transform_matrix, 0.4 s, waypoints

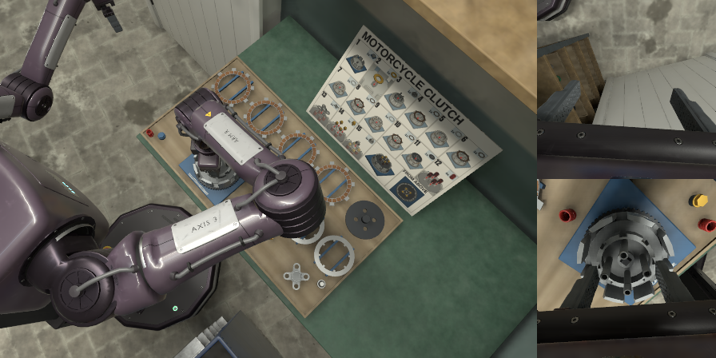R 391 -123 90, 0 0 -100, -82 -57 0, 68. L 545 370 127, 0 1 -100, 50 87 0, 110. Base. Camera 221 -412 1056, 21 15 -97, 60 -80 1
right matrix: 0.570 -0.822 0.000 0.391 -0.822 -0.570 0.002 -0.123 -0.001 -0.001 -1.000 0.090; gripper: 0.068
left matrix: -0.866 0.500 -0.001 0.545 0.500 0.866 0.005 0.370 0.004 0.004 -1.000 0.127; gripper: 0.110
base: 0.000 0.000 0.000

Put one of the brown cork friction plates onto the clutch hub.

right matrix: 0.378 -0.926 0.001 0.432 -0.926 -0.378 0.002 -0.124 -0.001 -0.001 -1.000 0.123
left matrix: -0.866 0.500 -0.001 0.545 0.500 0.866 0.005 0.371 0.003 0.004 -1.000 0.127
